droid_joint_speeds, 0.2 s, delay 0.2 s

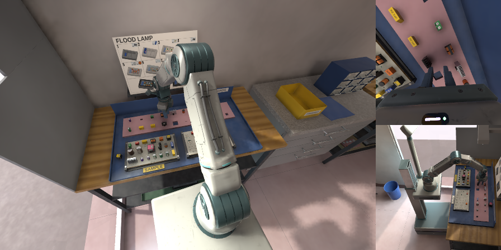R joints 1 43 11 93 -10 46 -48, 613 60 881, -1 0 -100, 88 -48 -1, 25. Torso joints 524. Base. Head -18 51. Camera -4 127 1530, 60 -19 -78, -31 -95 0

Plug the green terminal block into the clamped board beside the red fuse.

[-0.14, 0.34, 0.14, -0.49, -0.16, 0.13, -0.40, 0.77, 0.000, 0.000, 0.000, 0.00, 0.00, 0.00]
